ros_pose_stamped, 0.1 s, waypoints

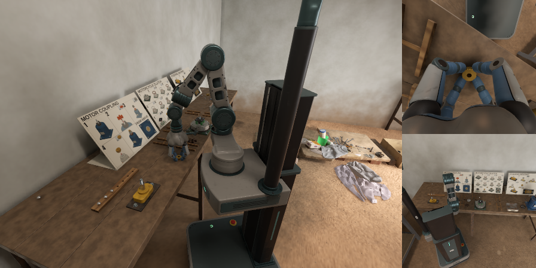R 262 -197 18, 0 0 -100, 70 71 0, 25, tips 0 -22 156, 23 0 156, 0 22 157, -22 0 156. Base. Camera 288 644 617, -15 -86 -49, -98 18 -1
pose: {position: {x: 0.2619, y: -0.1967, z: 0.0176}, orientation: {x: -0.379, y: -0.925, z: 0.000, w: 0.001}}
gripper: {position: 0.0254}
thumb: {thumb_x: 0.0000, thumb_y: -0.0220, thumb_z: 0.1564}
index: {index_x: 0.0227, index_y: 0.0000, index_z: 0.1564}
middle: {middle_x: 0.0000, middle_y: 0.0224, middle_z: 0.1568}
ring: {ring_x: -0.0219, ring_y: 0.0000, ring_z: 0.1560}
base: {forward: 0.0000, left: 0.0000, turn_left: 0.000}

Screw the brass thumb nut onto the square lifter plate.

pose: {position: {x: 0.2607, y: -0.2011, z: 0.0470}, orientation: {x: -0.379, y: -0.925, z: 0.000, w: 0.001}}
gripper: {position: 0.0104}
thumb: {thumb_x: 0.0000, thumb_y: -0.0098, thumb_z: 0.1508}
index: {index_x: 0.0040, index_y: 0.0000, index_z: 0.1468}
middle: {middle_x: 0.0000, middle_y: 0.0026, middle_z: 0.1463}
ring: {ring_x: -0.0044, ring_y: 0.0000, ring_z: 0.1475}
base: {forward: 0.0001, left: 0.0000, turn_left: 0.000}
